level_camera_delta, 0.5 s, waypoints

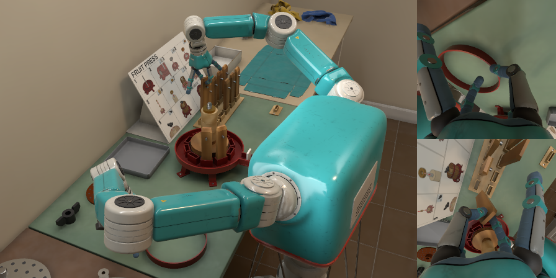R -13 766 1424, 15 98 14, 71 -1 -70, 5, tips 0 -7 121, 83 0 119, 0 11 122, -83 0 119. L -181 927 847, 34 94 -1, -94 34 1, 20, tips 0 17 123, 96 0 108, 0 -16 123, -93 0 111. Base. Camera 1760, 0 59 81, 100 0 0

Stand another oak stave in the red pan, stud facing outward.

R440468380501585500495t500528475i497500502m500459456r502500500 L500500500500500500499t500500500i500500500m500500500r496500497 B500500500
